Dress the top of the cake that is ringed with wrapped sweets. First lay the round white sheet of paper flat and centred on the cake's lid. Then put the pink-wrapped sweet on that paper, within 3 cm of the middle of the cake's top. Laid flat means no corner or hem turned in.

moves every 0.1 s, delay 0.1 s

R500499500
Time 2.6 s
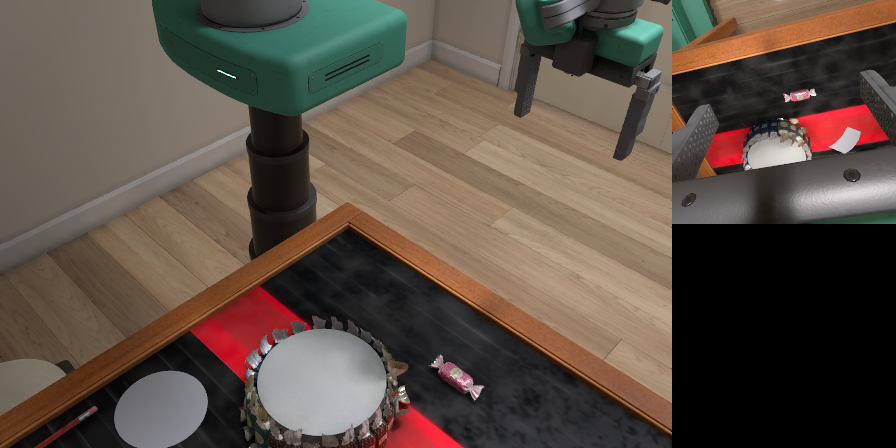C540 R563594405500600500570500428110e534497446

R489502498500496500500
R473508493500489500500
R459512489500485500500
R454513488500484500500
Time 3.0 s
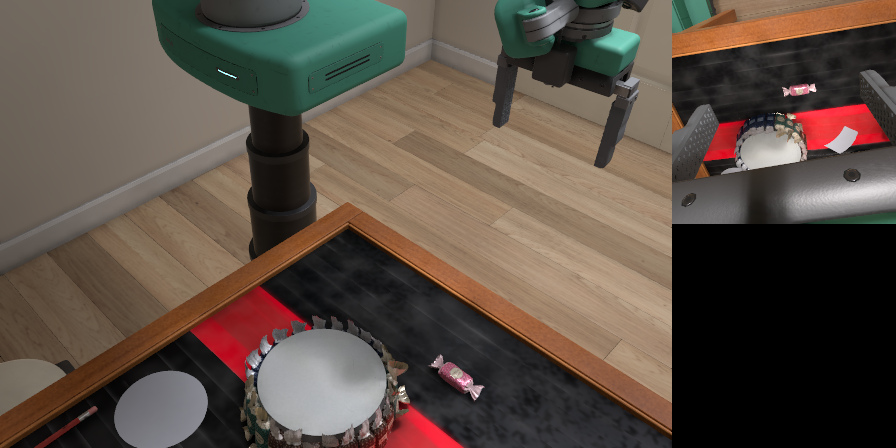C540 R555597402500600500577500436110e531496445

R451514489500484500500
R451515487499484500500
R451516488500484501500
R451515488500484501500
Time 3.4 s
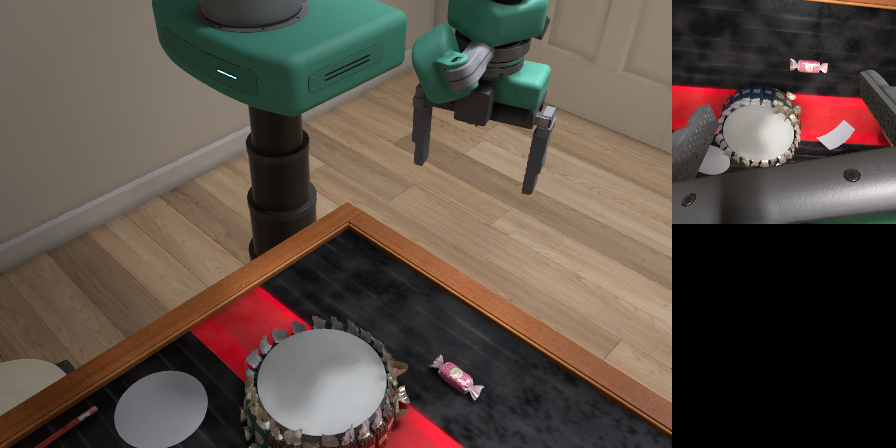C540 R534604397501600500590499456110e518496438

R451515487500484501500
R451515487499484500500
R452516487499484500500
R450515488500484501500
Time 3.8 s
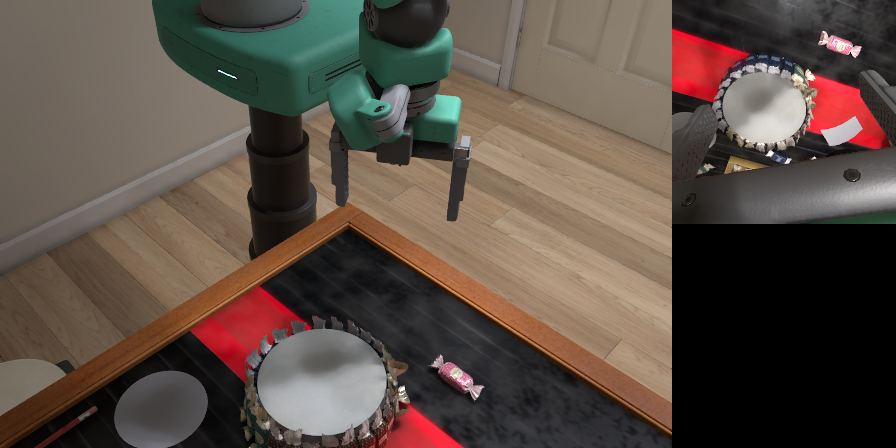C540 R513611391501600500598499480110e502499429

R451515486499484501500
R451514486499484501500
R451514486499485500500
R451514486499484500500
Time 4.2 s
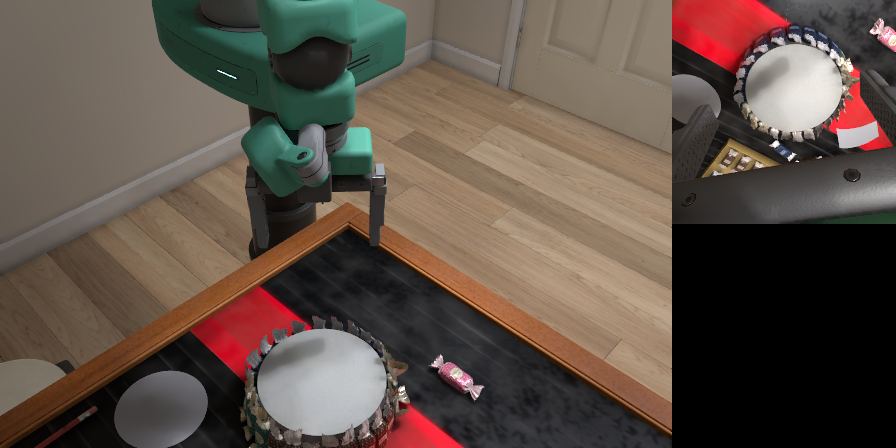C540 R492618386500600500600500504110e485503422

R451514487499484501500
R451515487499484501500
R450516486500484501500
R450516486500485501500
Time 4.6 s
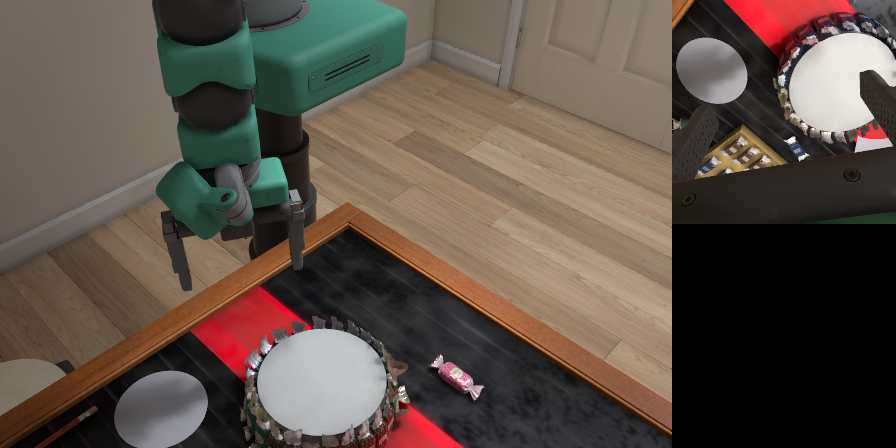C540 R471625380501600500596499528110e466509416

R452519487499484501500
R455523489499484501500
R461531490499485501500
R467537491499484501500
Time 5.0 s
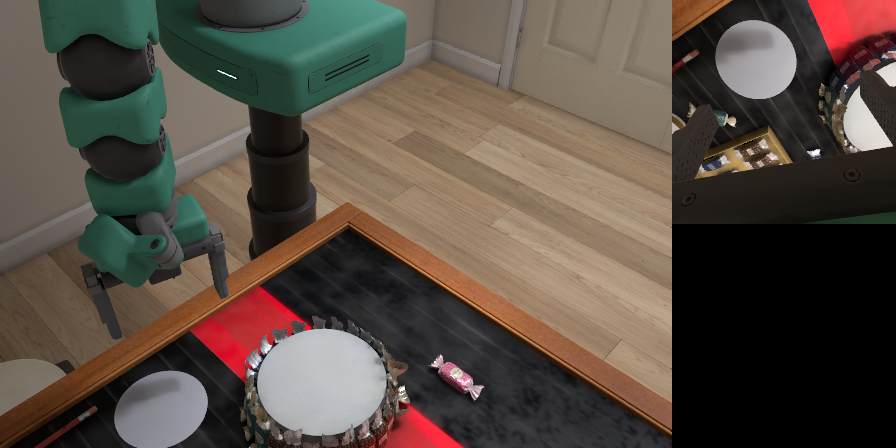C540 R451634375501600500587499550110e450518411

R478538494500484501500
R489534498500484501500
R496522499499488501500
R498509499
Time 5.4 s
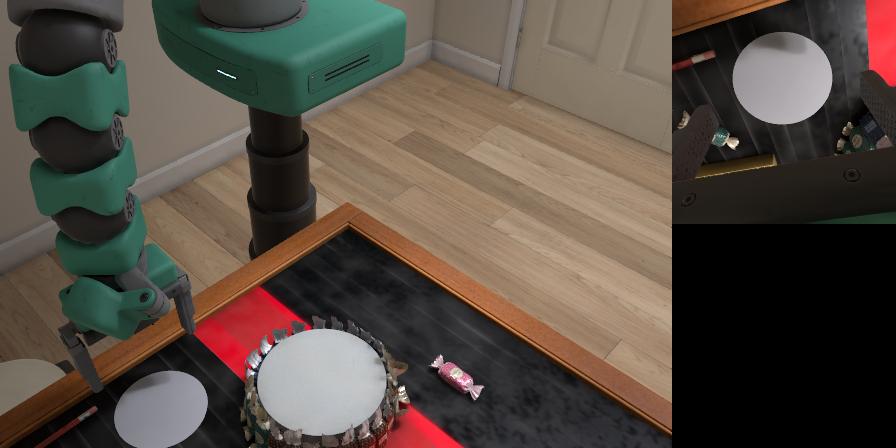C540 R443650373500600501573499569110e443533406

hold
hold
hold
hold
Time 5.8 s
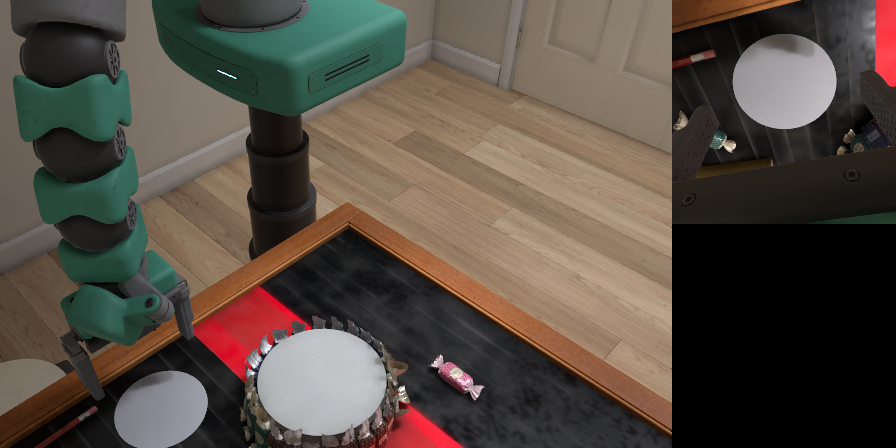C540 R442651373500600500571500570110e443535405

hold
R500498501
R501497501
R501498500
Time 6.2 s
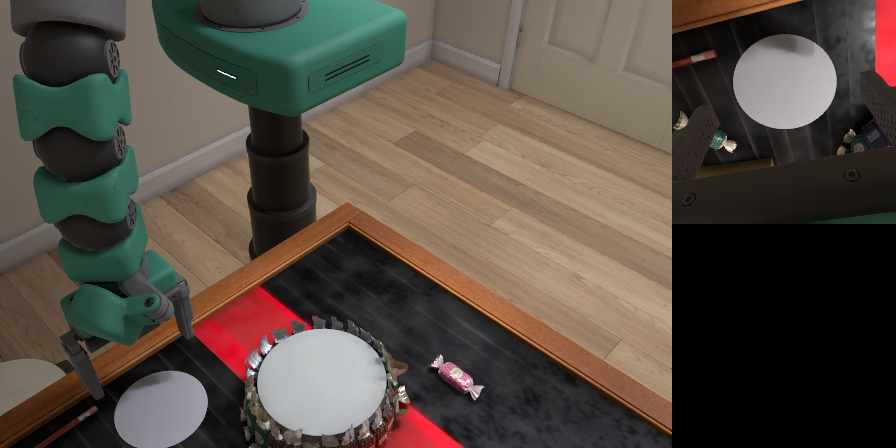C540 R442651373500600500571500570110e443535405

hold
hold
R503509495
R506521489
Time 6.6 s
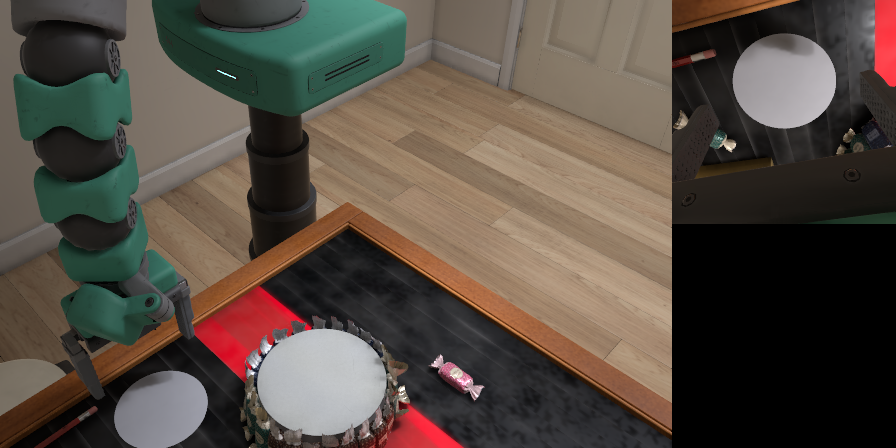C540 R443651372500600500571500570110e443535405

R507528489
R506528493
R504524495
R502517497
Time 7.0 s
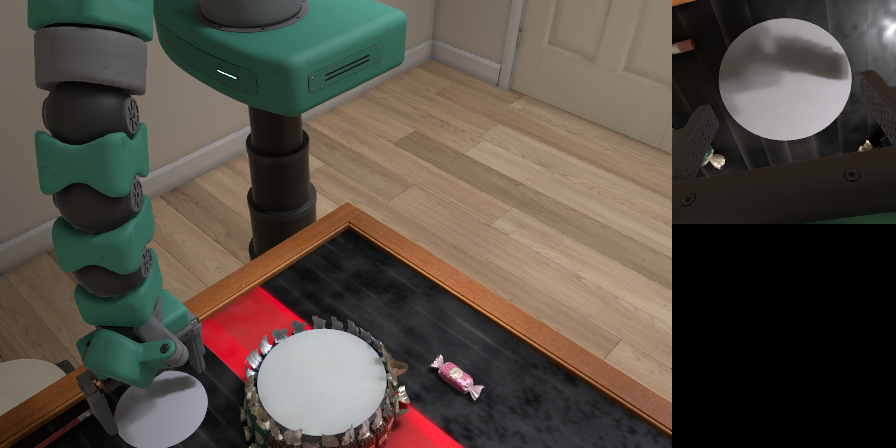C540 R445663368500600501571499570110e447546400

R501511501499500500500
R501506502
R500501501
hold
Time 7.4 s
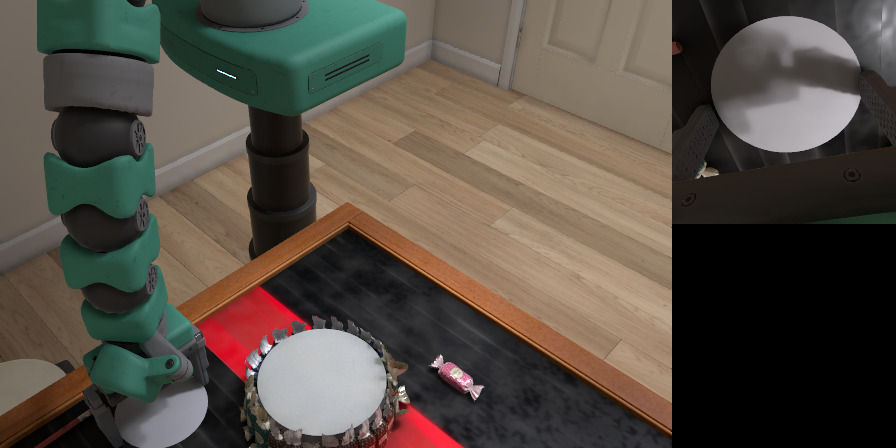C540 R446667368500600500571500570110e448551399

hold
R500501500500500500460
R500501500500500500460
R500501501500500500460
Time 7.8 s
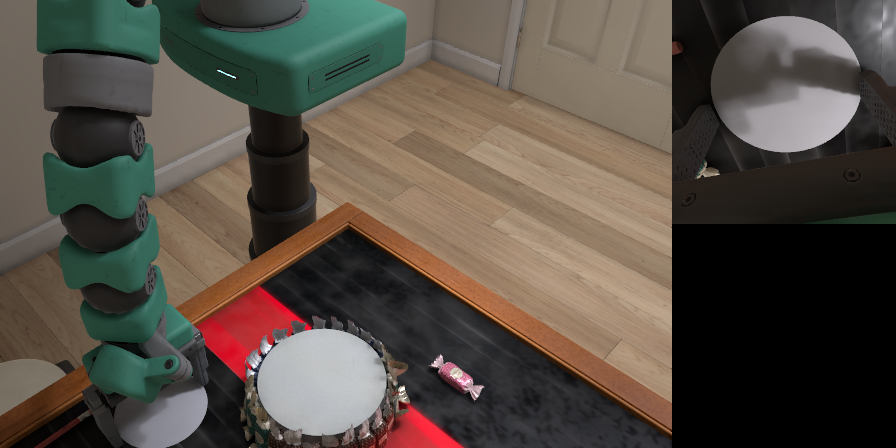C540 R445667367500600500571500570101e448551399

R501501501500500500490
R501501501500500501490
R501501501500500501490
R501501501500500500490
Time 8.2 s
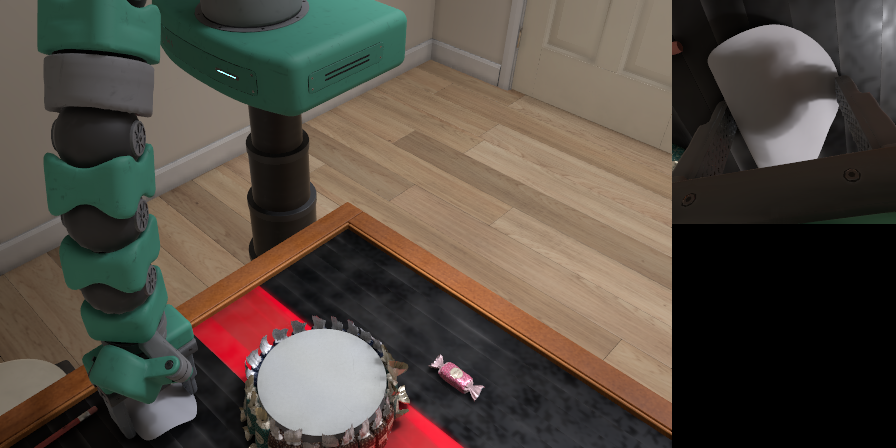C540 R446667367500600500571500570076e448551399

R500501500499500500490
R500501500499500500490
hold
R500501501500500501497
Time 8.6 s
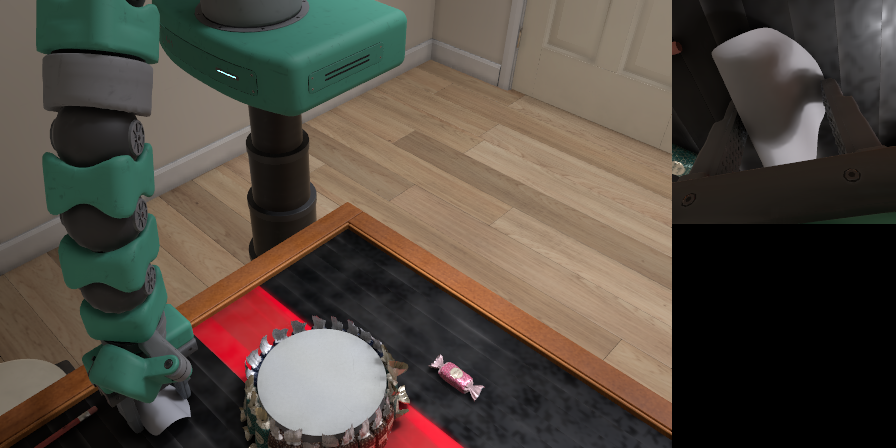C540 R446667367501600500572499570056e448551399

hold
hold
hold
hold
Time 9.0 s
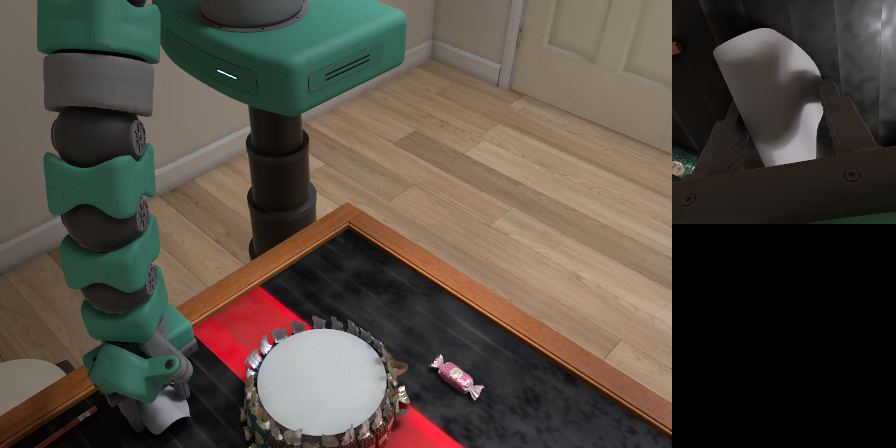C540 R446667367500600500572500570053e448551399

hold
R500491500500500500503
R500480500
R500468500
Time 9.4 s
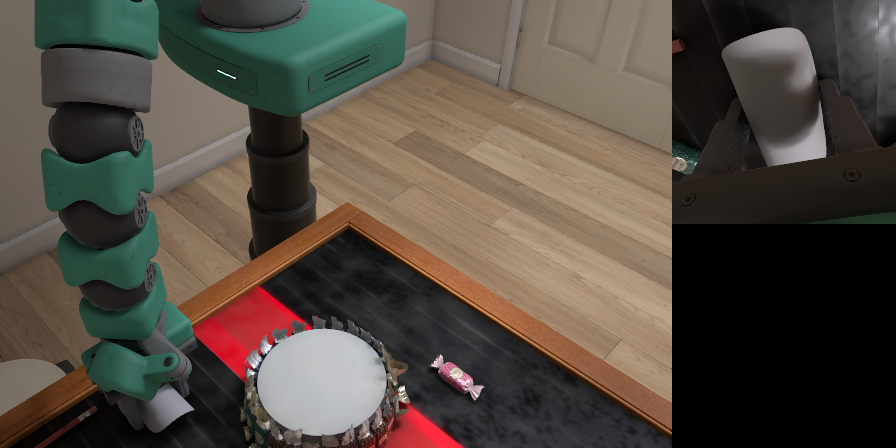C540 R446665367500600500572500570053e448549399

R501460500
R505453499500500500497
R511453499500501500500
R525464500
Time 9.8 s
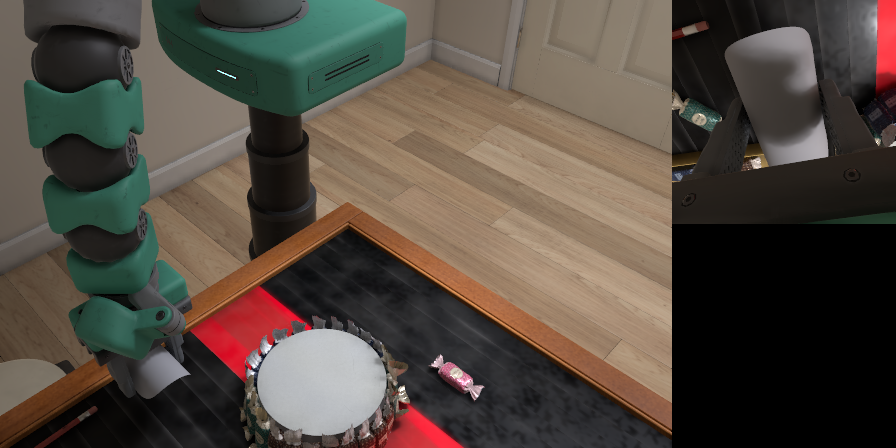C540 R447648368500600500572500570053e447536403

R539479501
R549492501e532494500
R551497501500501500500e535500499
R553499500500501500503e538502498
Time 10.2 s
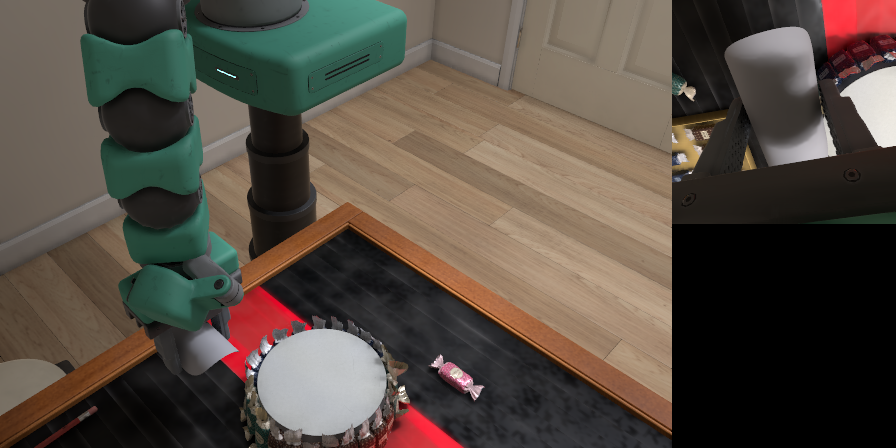C540 R464641368500600500573500569053e458527404

R551499499500501500500e539501498
R547500500
R543501500500501499497
R536500501
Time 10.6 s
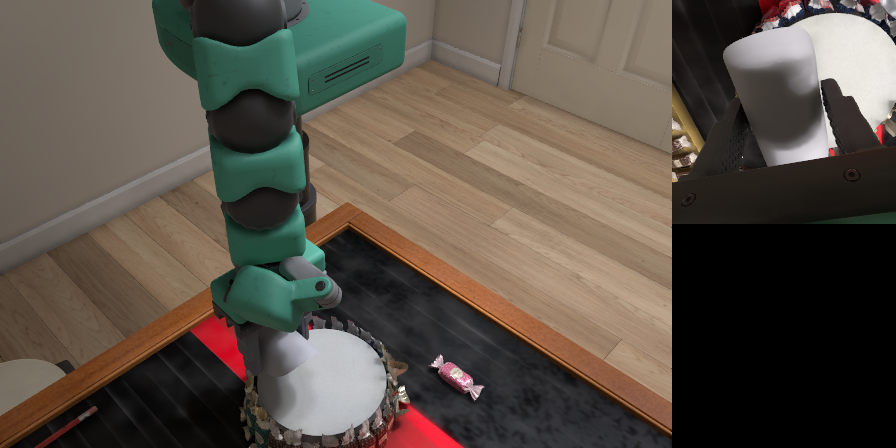C540 R485641368499600500573501568056e476527404

R525500501500501500500
R513500501500501500509
R505500501
hold
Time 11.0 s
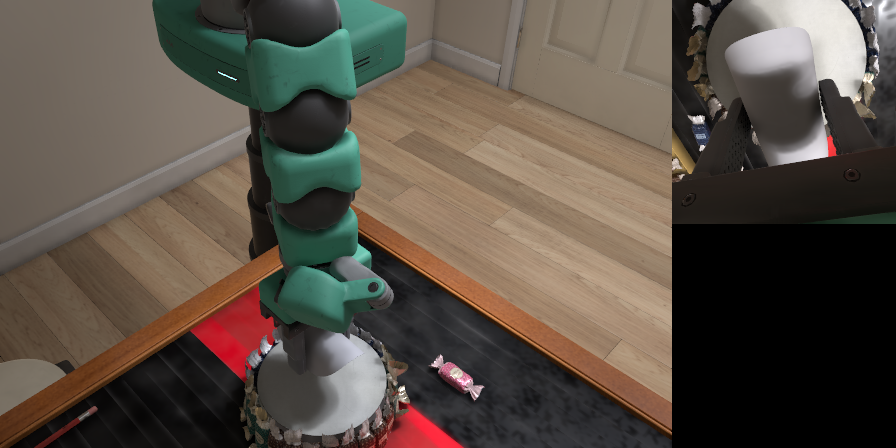C540 R495641368500600500574500567054e485528404

hold
hold
hold
R500510500
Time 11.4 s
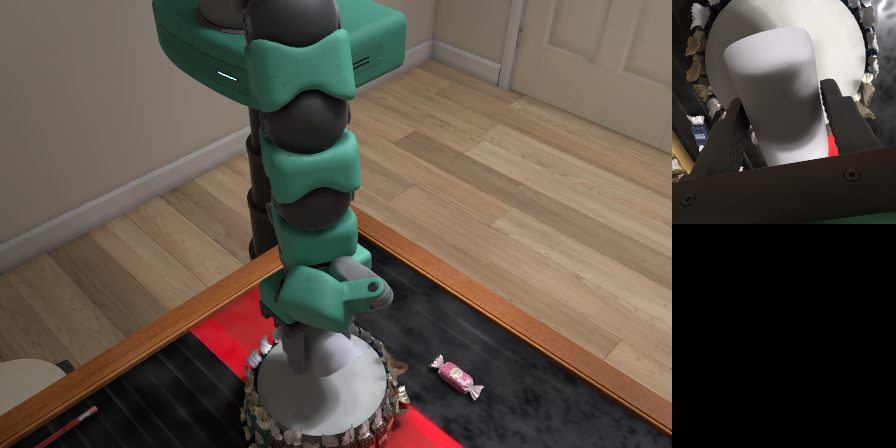C540 R495642368500600500574500567055e485528404

R500520501
R500523501
R499520501
R500515500
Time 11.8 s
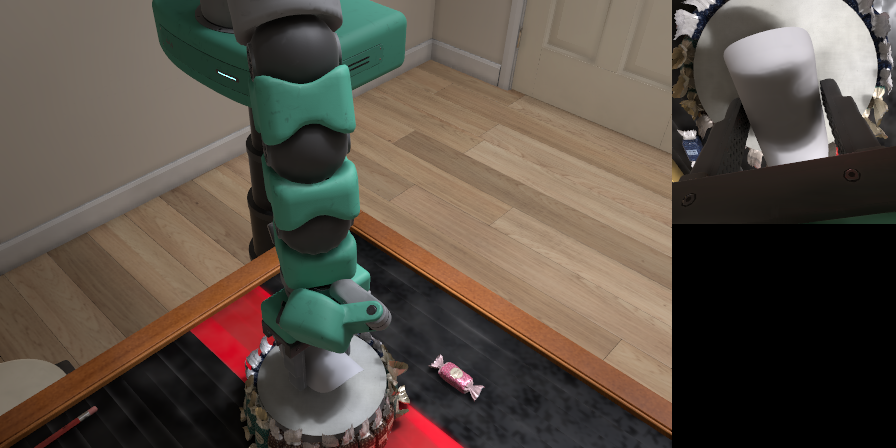C540 R495650368500600500574500567055e486534402

R500510500
hold
R500501500
hold
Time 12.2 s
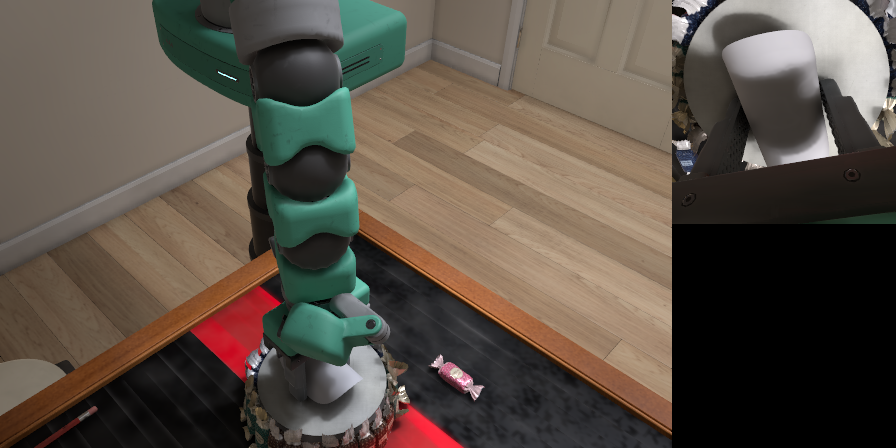C540 R494654368500600500574500567055e486538401

hold
R500500501500500500540
R500500501500500500540
R500500500500500500540
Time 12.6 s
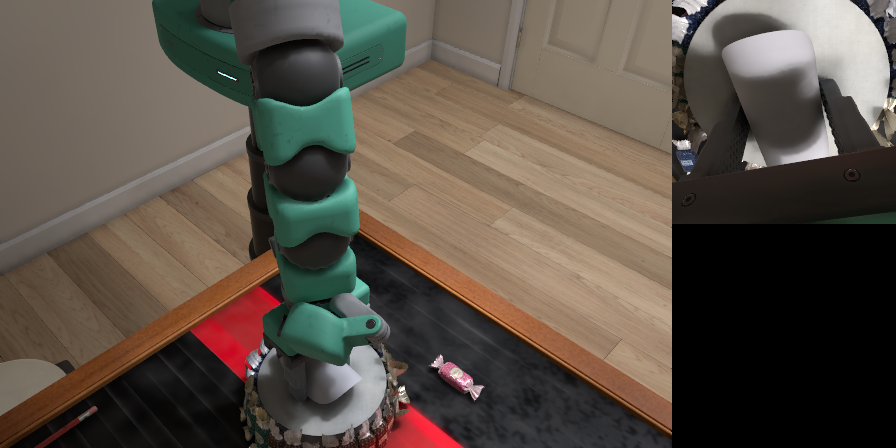C540 R494654368500600499574500567055e486538401

R500500500501500500540
R500500500500500500517
hold
hold
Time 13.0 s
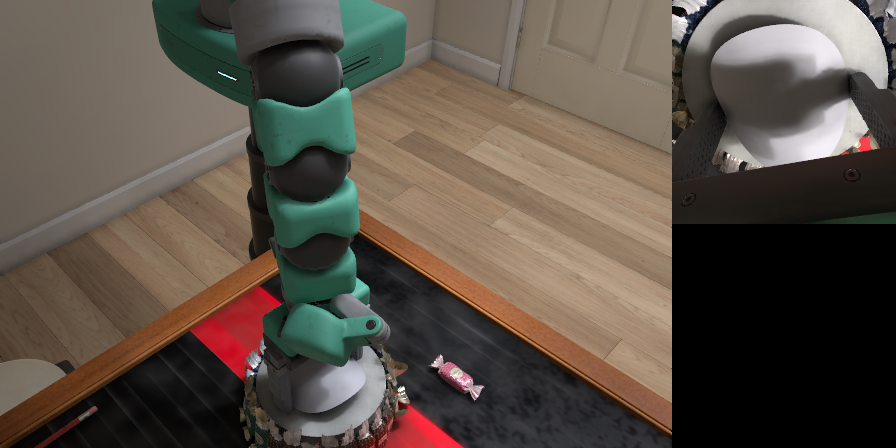C540 R494654368500600499574501567109e486538401

hold
R500496501
R501488501
R501486501
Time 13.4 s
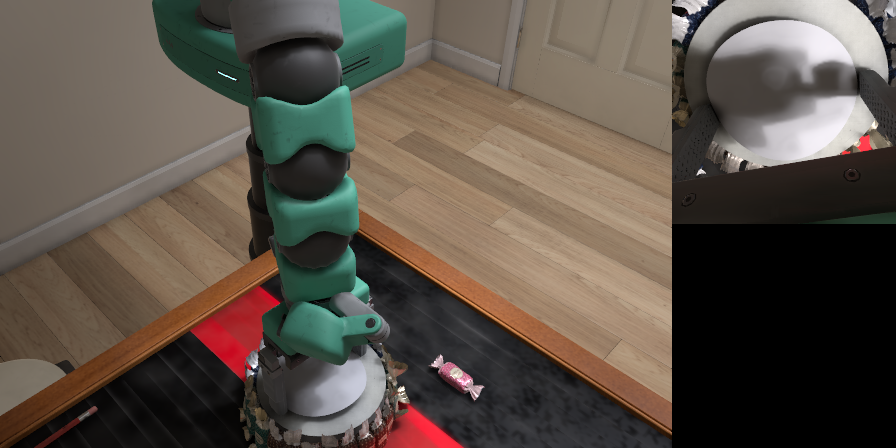C540 R494653368500600500574500567110e486538401

R500492500
hold
hold
R501498500
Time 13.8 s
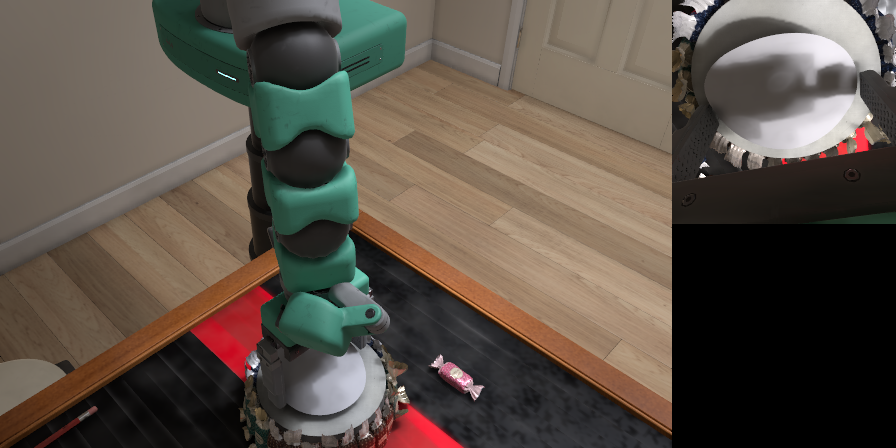C540 R494650368500600500574500567110e486535402

hold
hold
hold
R500502500
R500506500
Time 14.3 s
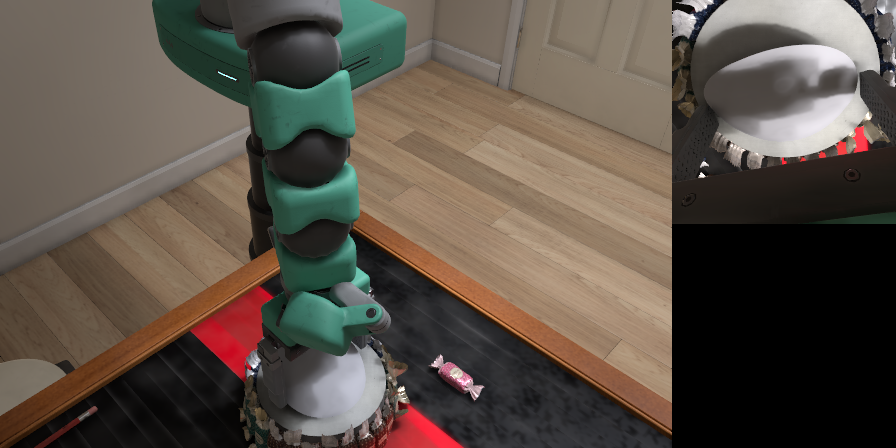C540 R494650368500600500574500567110e486535402

R500507500
R500505500
R500502501
hold
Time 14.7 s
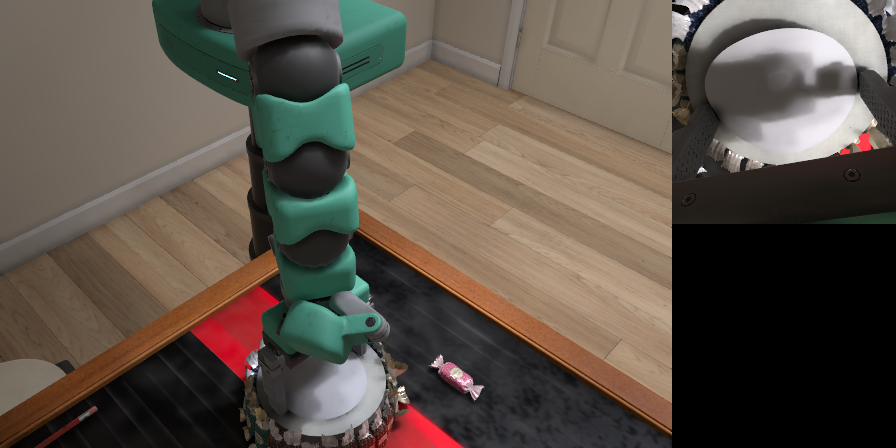C540 R494653368500600500574500567110e486537401

hold
hold
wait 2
R500499500500500500493
hold
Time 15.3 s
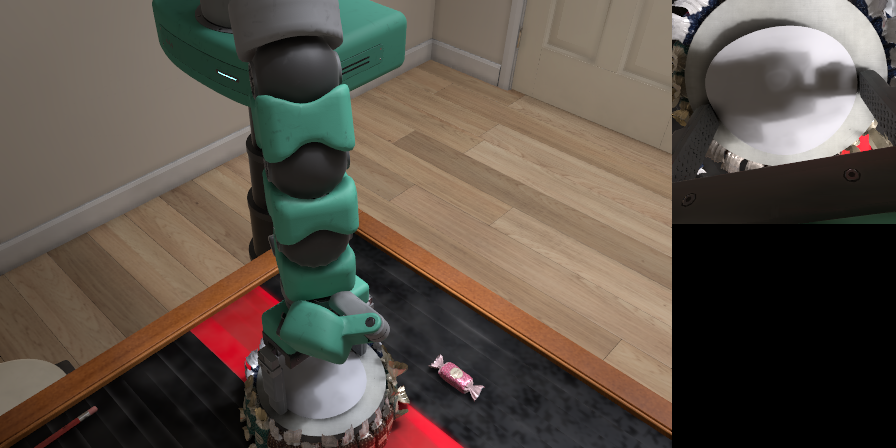C540 R494653368500600500574500567110e486537401

hold
hold
hold
hold
R500499500500500500507
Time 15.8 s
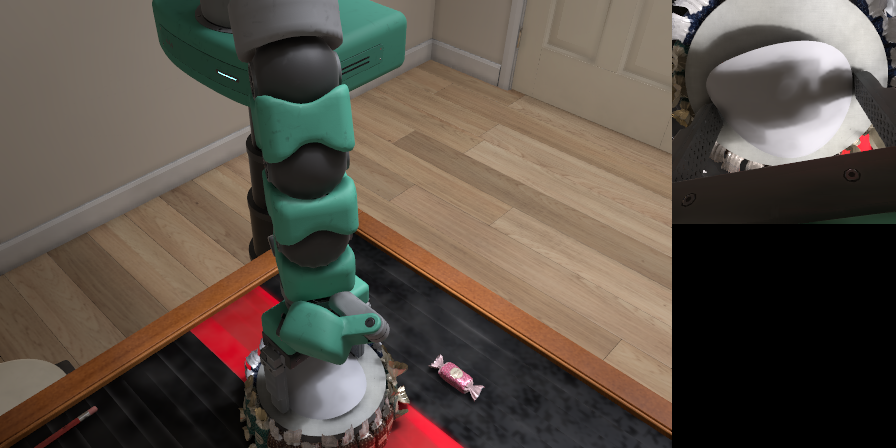C540 R494653368500600500574500567103e486537401

hold
hold
hold
hold
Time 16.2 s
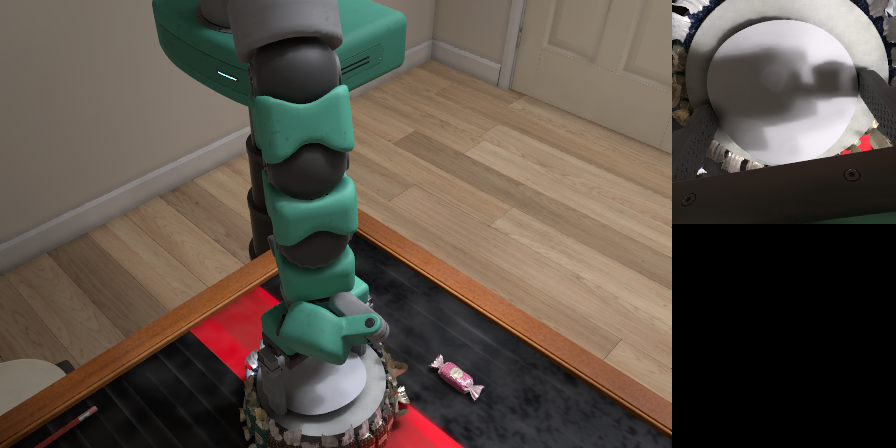C540 R494653368500600500574500567110e486538401

hold
hold
R500492502497500497500
R499485503494500494500
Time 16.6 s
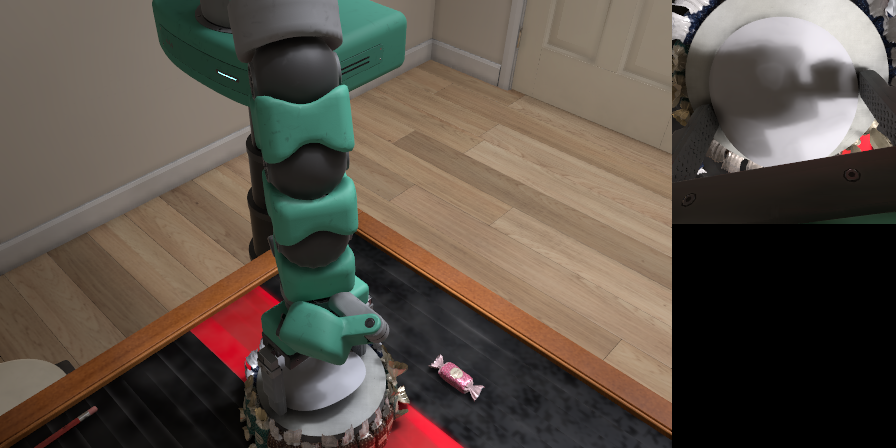C540 R494653368500600499574500567110e486538401

R497481505491500491500
R496480504489500490500e462482517
R493482509489500490500
R493483509489500490500
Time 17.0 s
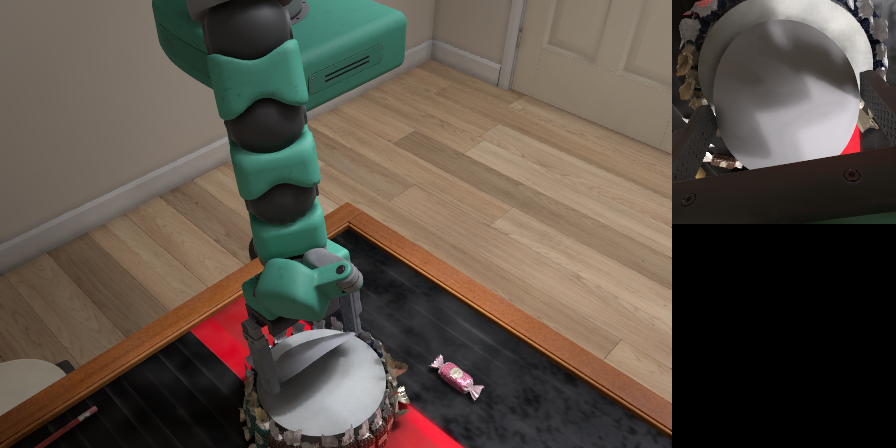C540 R492645370513598485574500567110e475530407

R492487510492500492500
R493490509494500493500
R495497505
R497504505
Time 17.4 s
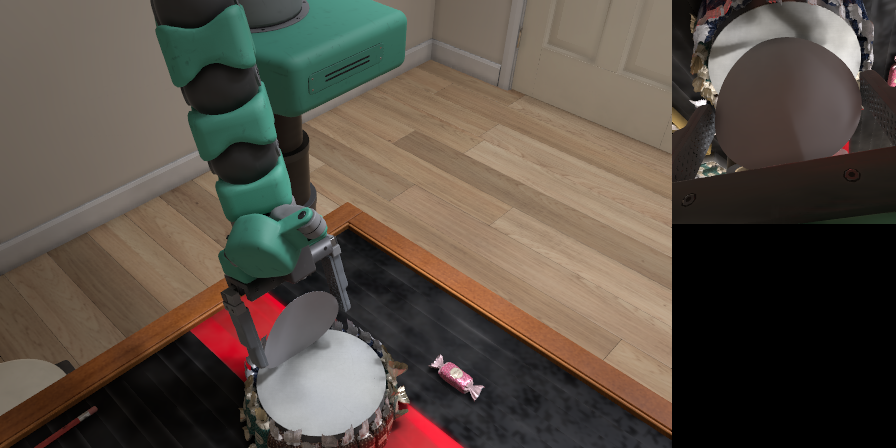C540 R489641374524593473575500567110e460526414

hold
hold
hold
hold
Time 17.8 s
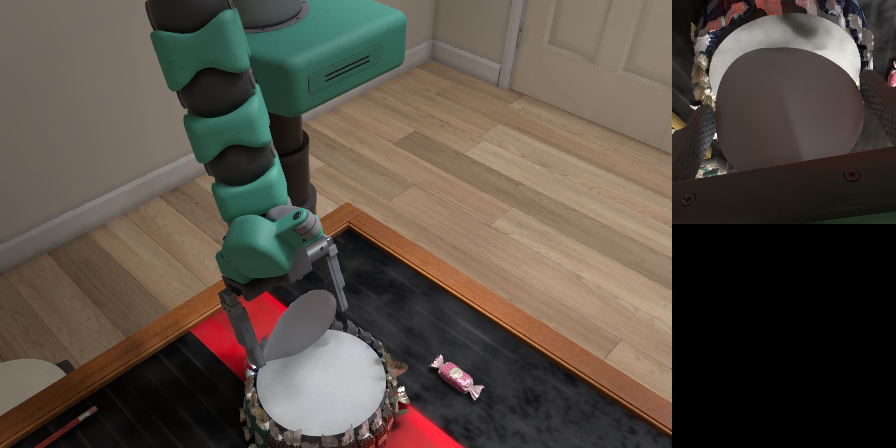C540 R489642375524593474574500567110e458527414

R504502495
R509505490
R510508489
R509508491
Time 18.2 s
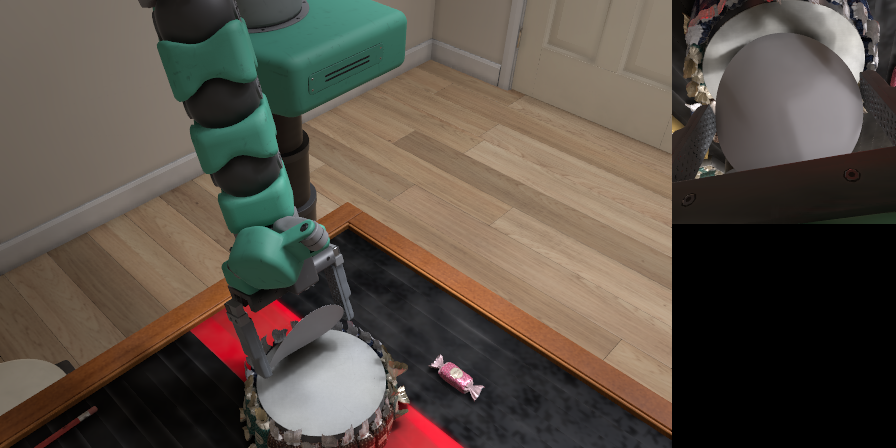C540 R491645371524594474574499567110e460530412

R508509492
R506509494
R500506501
R495500507
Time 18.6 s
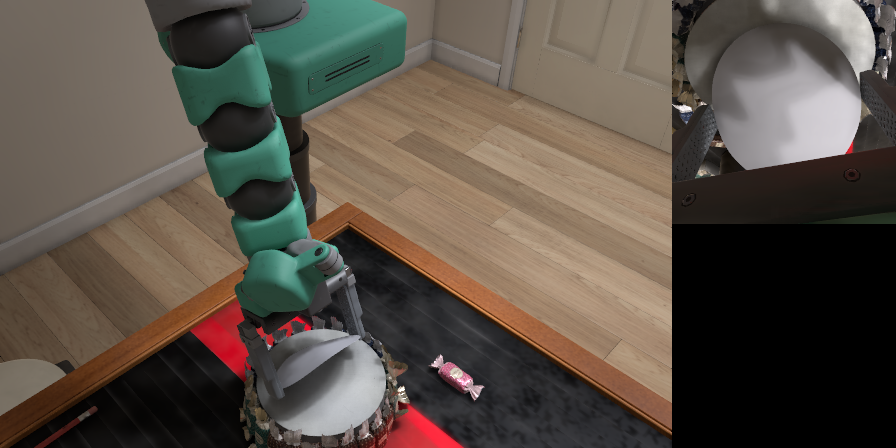C540 R494648369524593474574500567110e463534410

R493493509
R492489508
R492488508
R493489508
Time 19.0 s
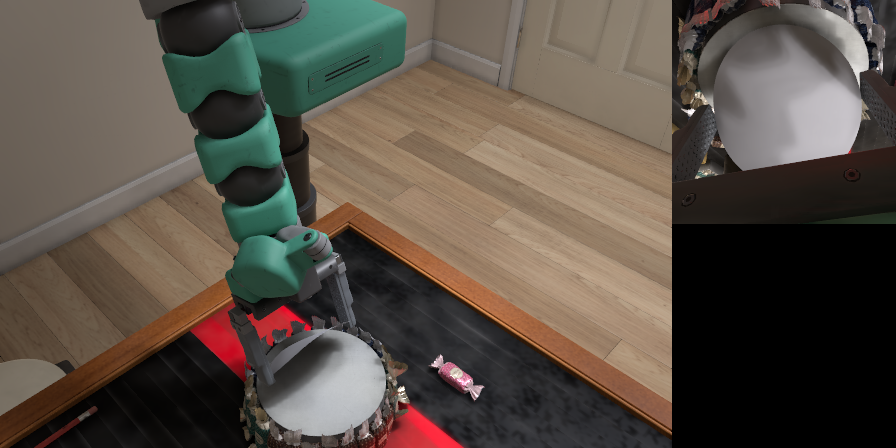C540 R490646372524593473574500567110e460531412

R496493505
R499497502
hold
hold
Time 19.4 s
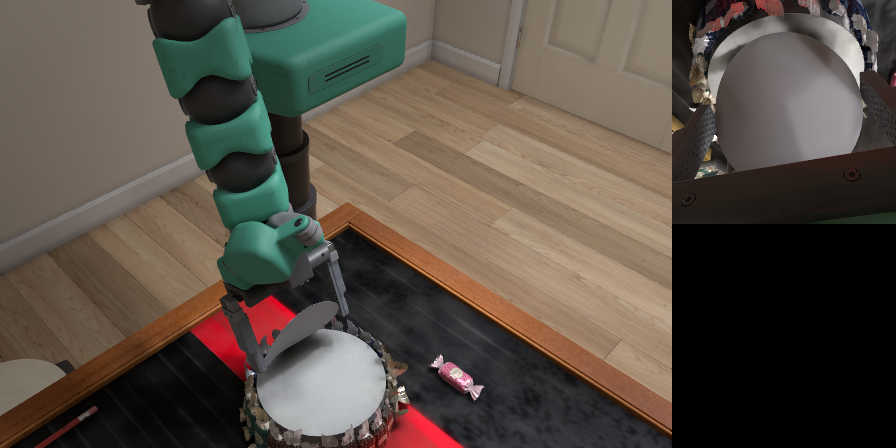C540 R489644374524593474574500567110e458529413

R499496502498500499500
R497495504497500497500
R496498504
R497503503
R499503502
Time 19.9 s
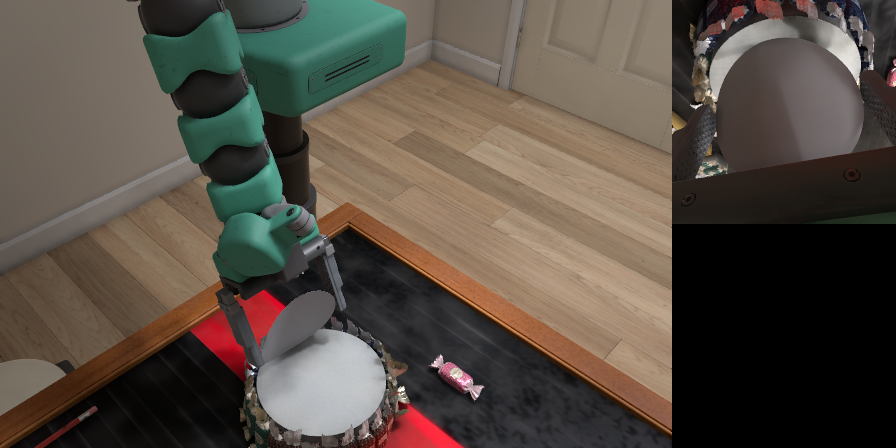C540 R488643375526592471574500567110e454529415

hold
hold
R501499500
hold
hold
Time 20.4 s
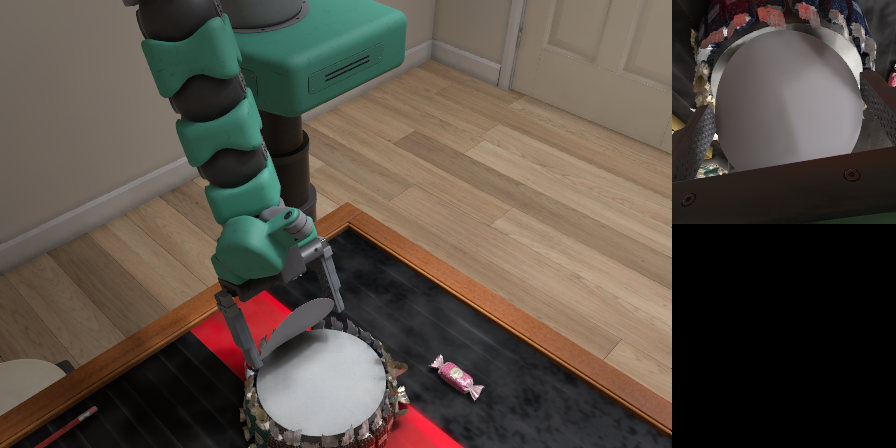C540 R488644376526592471574500567110e454529415

hold
R498494501495500496500
R497490502490500492500
R498492503492500493500
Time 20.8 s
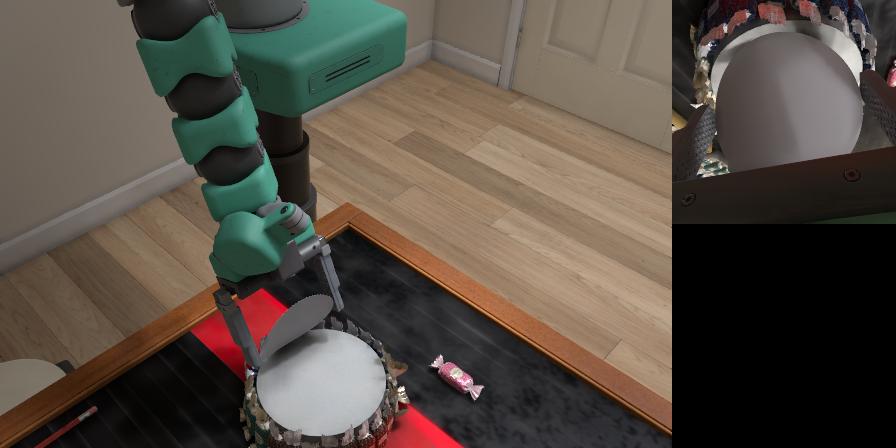C540 R487643376530589467574500567110e452530416

hold
hold
hold
R501499500
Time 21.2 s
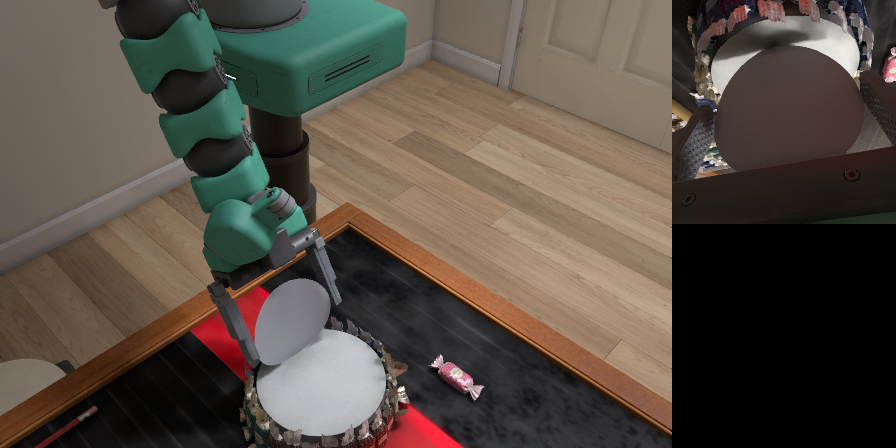C540 R487642376534586463574500567110e445532419

R505500495
R509501490
R510504489
R509505491
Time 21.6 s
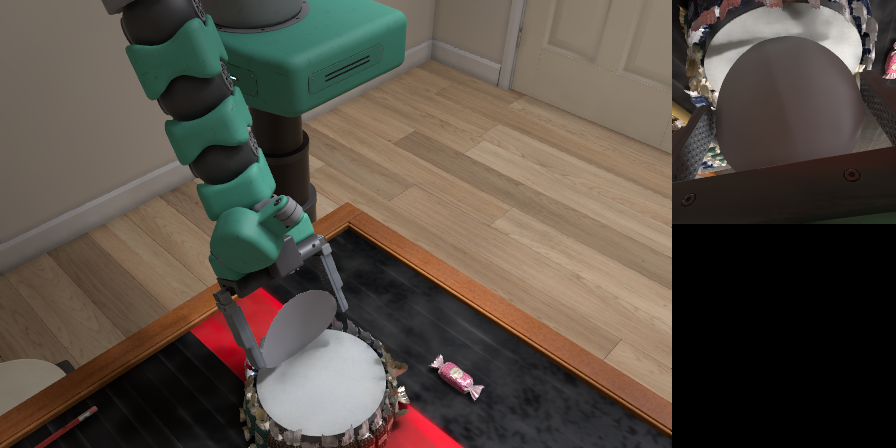C540 R489642373534587463574500567110e446532418

R504503498
R497499504
R493496507
R493495508
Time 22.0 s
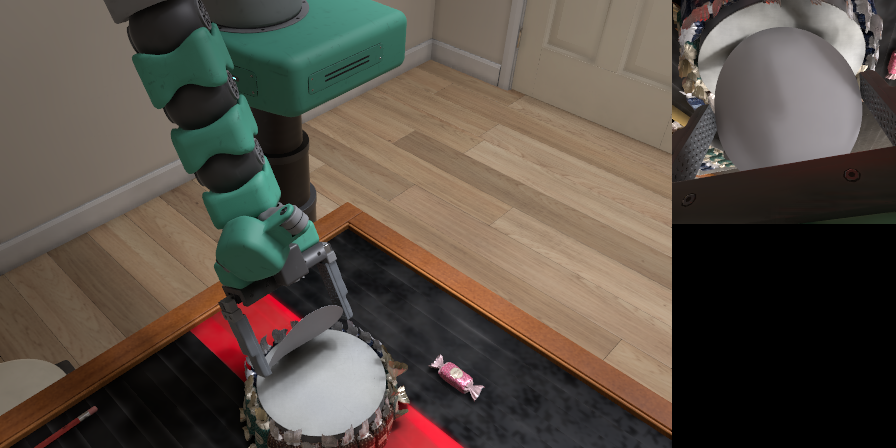C540 R490644373534586463574500567110e448534417

R495495508
R496496506
R496497505
R496498504
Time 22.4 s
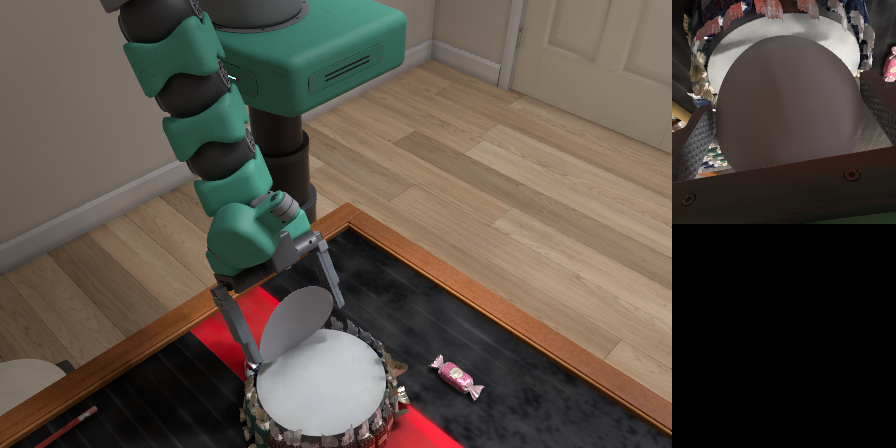C540 R487642376534586462574500567110e445532419

hold
hold
hold
R500503501
R499506502
